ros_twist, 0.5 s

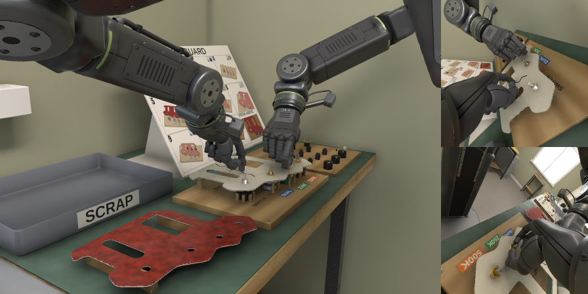R 447 -77 29, -3 4 -100, -55 83 5, 3, tips 15 28 90, 15 51 90, 6 37 57, -8 34 51, -17 33 46. L 474 58 35, 14 0 -99, -38 92 -5, 0, tips 27 -66 80, 24 -92 102, 5 -33 54, -8 -32 50, -19 -32 46. Base. Camera -68 461 273, 78 -57 -26, -59 -81 1

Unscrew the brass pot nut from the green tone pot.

right_twist: {linear: {x: 0.002, y: 0.003, z: 0.001}, angular: {x: 0.00, y: -0.01, z: -0.36}}
right_gripper: {position: 0.006}
right_thumb: {thumb_x: -0.002, thumb_y: -0.022, thumb_z: 0.008}
right_index: {index_x: -0.003, index_y: 0.014, index_z: 0.007}
right_middle: {middle_x: 0.000, middle_y: 0.000, middle_z: 0.003}
right_ring: {ring_x: 0.000, ring_y: 0.000, ring_z: 0.003}
right_little: {little_x: -0.001, little_y: 0.000, little_z: 0.003}
left_twist: {linear: {x: 0.001, y: 0.002, z: 0.000}, angular: {x: 0.00, y: 0.00, z: 0.00}}
left_gripper: {position: 0.000}
left_thumb: {thumb_x: 0.000, thumb_y: 0.000, thumb_z: 0.000}
left_index: {index_x: 0.000, index_y: -0.008, index_z: -0.001}
left_middle: {middle_x: 0.000, middle_y: 0.000, middle_z: 0.000}
left_ring: {ring_x: 0.000, ring_y: 0.000, ring_z: 0.000}
left_little: {little_x: 0.000, little_y: 0.000, little_z: 0.000}
cmd_vel: {linear: {x: 0.000, y: 0.000}, angular: {z: 0.000}}
